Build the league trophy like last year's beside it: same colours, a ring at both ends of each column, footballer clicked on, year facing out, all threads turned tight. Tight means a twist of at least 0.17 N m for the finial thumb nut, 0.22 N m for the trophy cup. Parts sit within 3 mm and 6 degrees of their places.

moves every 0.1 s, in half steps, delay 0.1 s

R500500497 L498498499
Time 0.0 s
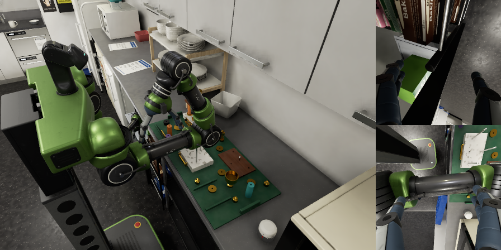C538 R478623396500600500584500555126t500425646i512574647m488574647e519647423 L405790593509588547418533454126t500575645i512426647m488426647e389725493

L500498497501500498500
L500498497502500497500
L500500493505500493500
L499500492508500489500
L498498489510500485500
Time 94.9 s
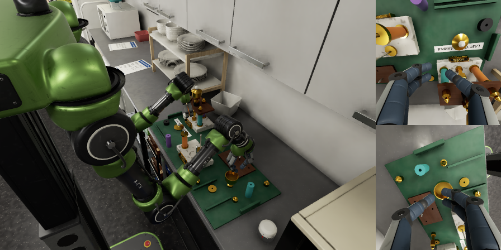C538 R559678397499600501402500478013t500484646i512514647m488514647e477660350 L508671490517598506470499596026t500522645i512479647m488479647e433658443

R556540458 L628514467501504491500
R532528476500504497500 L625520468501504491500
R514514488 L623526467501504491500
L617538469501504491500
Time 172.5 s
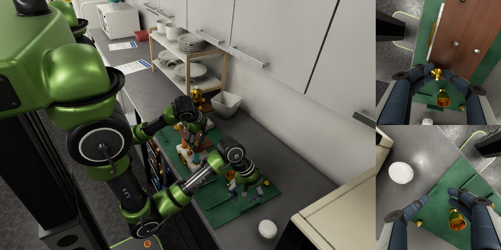C538 R558680374499600500403499524027t500479644i512522646m488523646e472662343 L511672433500600499576500565014t500516645i512484646m488484647e425661430

R591522593501486498500t500497502i500501501m500500501 Lt500492497m500510496
R590524592501486498500t500506499i500495499m500494499
R590528592501486498500t500495502i500503501m500502501
R589532589501486498500t500496501
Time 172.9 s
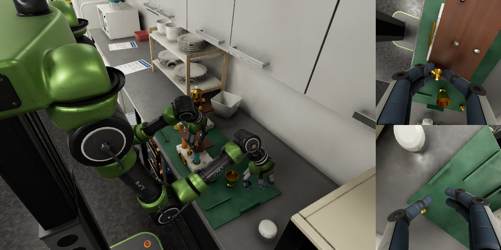C538 R574684389499600500401499516022t500481644i512520646m488520646e486657352 L511672433500600499576500565015t500516645i512484646m488485647e425661430

R584540586501486498500
R577544578501488498500
R558544557
R535538537502494497500
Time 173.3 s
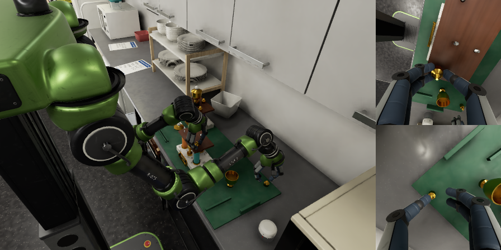C538 R587691403499600500400499509029t500476645i512523646m488523646e497650360 L511672433500600499576500565015t500516645i512484646m488485647e425661430

R516524516
hold
R499502502
hold
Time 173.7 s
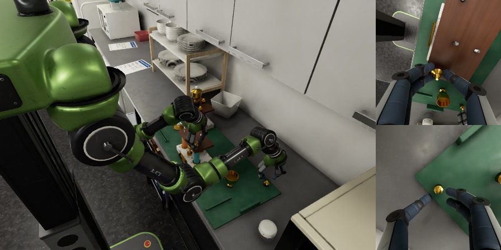C538 R590695405500600500400500507029t500476645i512523646m488523646e498649361 L511672433500600499576500565015t500516645i512484646m488485647e425661430

hold
hold
R498496499 Lt500496499i500504499m500505499
Lt500501500i500501500m500501500
Lt500502500i500498500m500499500
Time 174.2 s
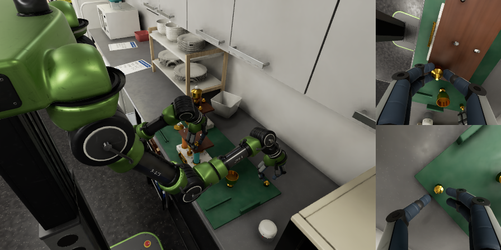C538 R590695405500600501400500507029t500476645i512523646m488523646e498649361 L511671433500600499576500565017t500518645i512484646m488484647e425661430

R497496500 Lt500503500i500497500m500497500
Lt500503500i500496500m500496500
Lt500508500i500492500m500491499
Lt500508500i500491500m500490499
R496504499 Lt500507500m500493499
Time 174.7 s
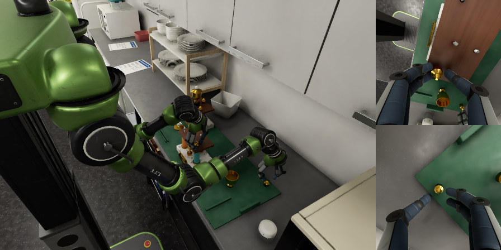C538 R590694405500600501400500507029t500476645i512523646m488523646e498649361 L512671433500600499576500565031t500525645i512476646m488476646e425661430

R497528498499500502500 L496488499m500496500
R500554497 L493474503500498500500
R500560497 L483454520500494500500
R498550499 L469442542500488500500
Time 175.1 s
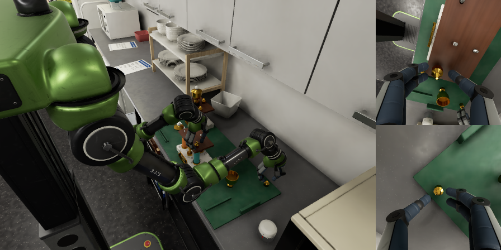C538 R590700405500600500400500507029t500476645i512523646m488523646e498649361 L511669433500600499575500566038t500528645i512473647m488473646e426661430

R498528499 L449444569500482500500
L432456591500476500500
R496502499 L418474606502472501500
L414488613502470501500
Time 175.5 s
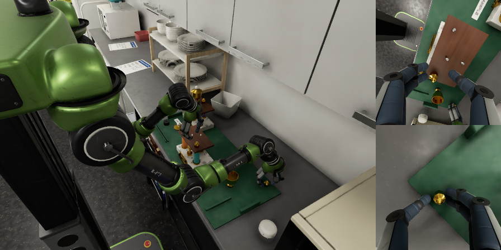C538 R590705404499600500400499507029t500476645i512523646m488523646e498649361 L503661445501600499568500573039t500528645i512472647m488472646e424661433

L413500615502468501500
L414508616502468501500
L415514614502468501500
L417518613502470501500
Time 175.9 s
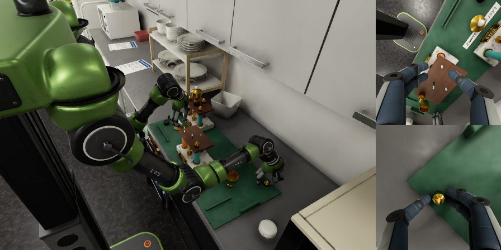C538 R589705405500600500400500507029t500476645i512523646m488523646e498650361 L487661466501600499552500586039t500528645i512472647m488472646e415663436

L417522613502470501500
L415524611502470501500
L417526613502470501500
L415530611502470501500
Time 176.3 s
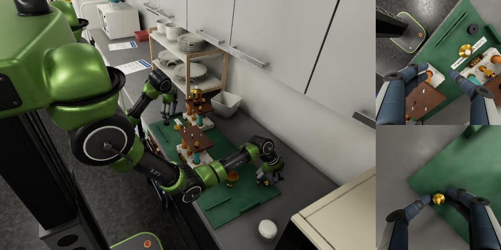C538 R590705405500600500400500507029t500476645i512523646m488523646e498650361 L475664483500600499538501592039t500528645i512472647m488472646e409663436

L418532611502470501500
L419536609502470501500
L421538606502470501500
L426538599502472501500
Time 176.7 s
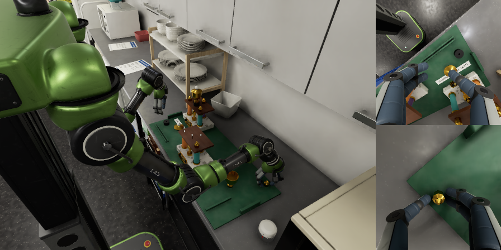C538 R589705405500600500400500507029t500476645i512523646m488523646e498649361 L462670501500600499522501598039t500528645i512472647m488472646e407663436

L441534578502478501500
L459526555502486501500
L478516528
L489508512
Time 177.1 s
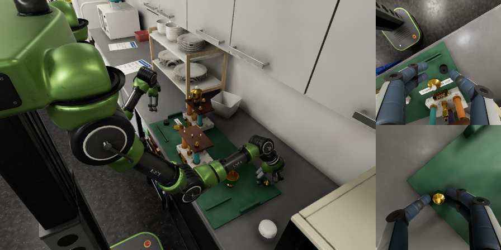C538 R589705405500600500400500507029t500476645i512523646m488523646e498649361 L452676515500600499509501600039t500528645i512472647m488472646e407663437

hold
hold
hold
hold
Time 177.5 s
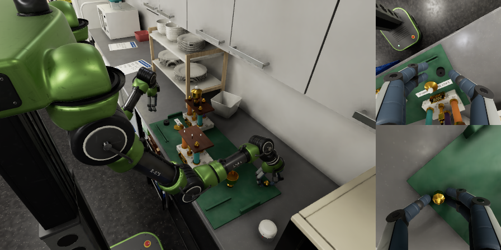C538 R589705405500600500400500507029t500476645i512523646m488523646e498649361 L452676515500600500509500600039t500528645i512472647m488472646e407663437

hold
R500498497 L501498496
hold
hold
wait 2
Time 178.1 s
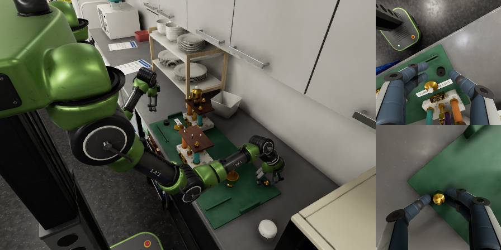C538 R590705404500600500400500507029t500476645i512523646m488523646e498649361 L452676515500600500509500600039t500528645i512472647m488472646e407663437

Rt500505500i500496500m500496500 L497500498
hold
Rt500505500i500496500m500495500
Rt500505500i500496500m500495500
Rt500505500i500496500m500495500
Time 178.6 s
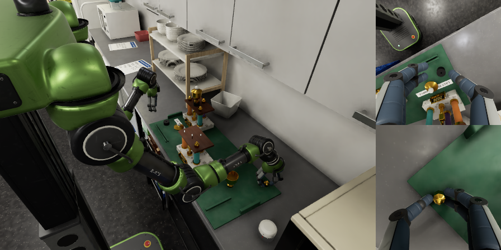C538 R590705404500600500400500507019t500482646i512518646m488518647e498649361 L452676515500600500509500600039t500528645i512472647m488472646e407663436

Rt500505500i500496500m500495500
Rt500499500i500496500m500501500
Rt500503499i500499500m500497499
Rt500508497i500496499m500494498
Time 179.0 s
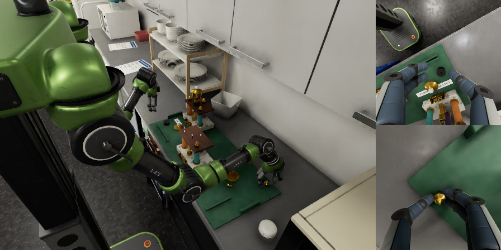C538 R590705404500600500400500507018t500482646i512516647m488518647e498649361 L452676515500600500509500600039t500528645i512472647m488472646e407663436

Rt500511495i500495497m500492497
R498492499t500509497i500495498m500493498
R498482499
R489464505t500507498m500492498
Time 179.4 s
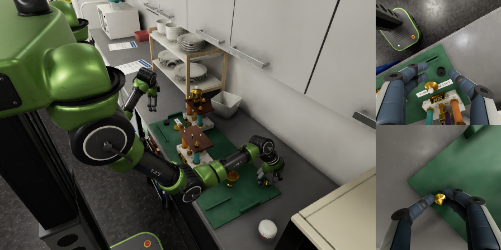C538 R590704405500600500400500507015t500485645i512517646m488517647e498649361 L452676515500600500509500600039t500528645i512472647m488472646e407663436

R472444515500496500500i500494498
R449430528500492500500
R428422540500488500500
R412424549500486500500
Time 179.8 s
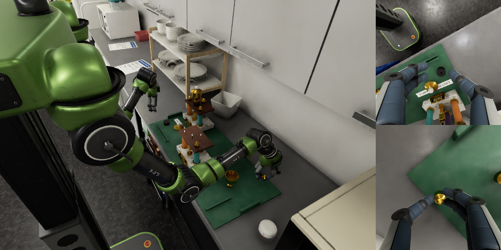C538 R583694408500600500400500504015t500484645i512516646m488517647e494651361 L452676515500600500509500600039t500528645i512472647m488472646e407663436

R403426555500484500500t500509497i500493498m500491497
R399432557499484502500t500510496m500490496 L498498499
R397434560499484502500t500511496i500492497
R397438560499482502500
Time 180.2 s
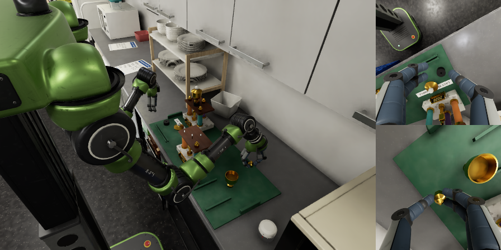C538 R567682418500600500400500495015t500484645i512516646m488517647e487653363 L452676515500600500509500600039t500528645i512472647m488472646e407663437

R394442560502482501500
R394444560502482501500
R393446559500484503500
R392448561499482502500
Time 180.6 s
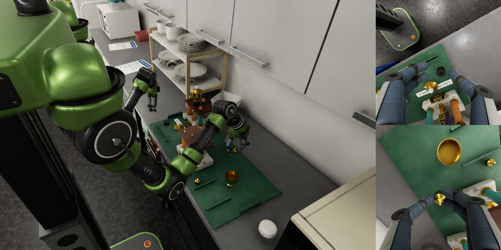C538 R550673429500600500401500485015t500484645i512516646m488517647e482654366 L452676515500600500509500600039t500528645i512472647m488472646e407663437

R392450561499482502500
R390454563500482500500
R390456563502482501500
R389460564500482503500
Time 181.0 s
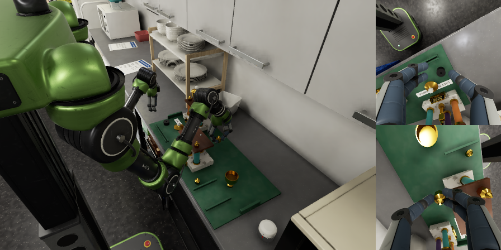C538 R532665439500600500403500474015t500484645i512516646m488517647e477654371 L452676515500600500509500600039t500528645i512472647m488472646e407663437

R389464564500482503500
R387470565499482502500
R387478565500480500500
R389494564500482500500
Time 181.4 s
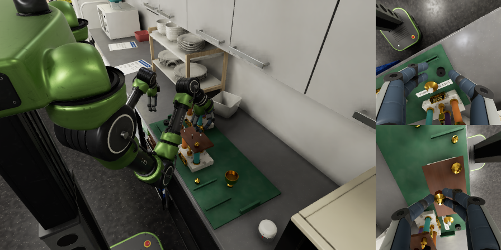C538 R511660452500600499407500463015t500484645i512516646m488517647e471652377 L452676515500600500509500600039t500528645i512472647m488472646e407663437

R396514559502482501500
R415530545502486501500
R445538527
R473532511
